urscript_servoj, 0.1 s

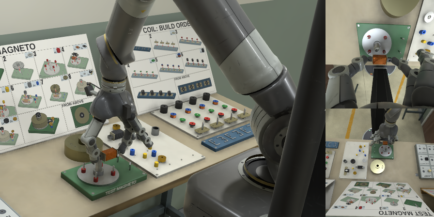R joints -47 36 -49 120 27 49 51, 516 41 96, 0 -2 -100, -2 -100 2, 66, tips 0 -46 176, 30 105 171, 0 43 178, -30 111 168. Torso joints 789. Camera -412 871 778, 62 -68 -40, -70 -71 11
servoj([-0.8214, 0.6357, -0.8554, 2.0914, 0.4745, 0.8468, 0.8894])
rq_move(145)
set_thumb([0.000, -0.046, 0.176])
set_index([0.030, 0.105, 0.171])
set_middle([0.000, 0.043, 0.178])
set_ring([-0.030, 0.111, 0.168])
set_torso([0.789])

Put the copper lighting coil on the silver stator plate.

servoj([-0.8059, 0.6616, -0.8150, 2.1013, 0.5403, 0.7994, 0.8694])
rq_move(170)
set_thumb([0.000, -0.042, 0.175])
set_index([0.030, 0.106, 0.170])
set_middle([0.000, 0.037, 0.177])
set_ring([-0.030, 0.113, 0.167])
